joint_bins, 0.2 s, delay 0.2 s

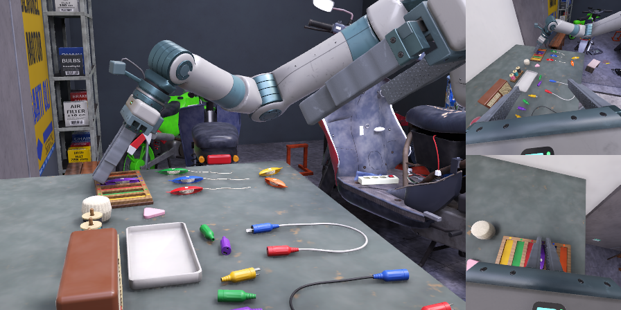R joints 45 39 -38 98 36 -83 -143, 758 -336 33, 57 -3 -82, -6 -100 0, 11. L joints 37 40 -7 125 -87 88 -13, 535 173 235, 25 -80 -55, -94 -33 4, 128. Torso joints 650. Camera 841 605 307, -35 -90 -25, -93 36 0

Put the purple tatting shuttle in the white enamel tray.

128 128 128 128 128 128 128 22 128 128 128 128 128 128 128 255 128
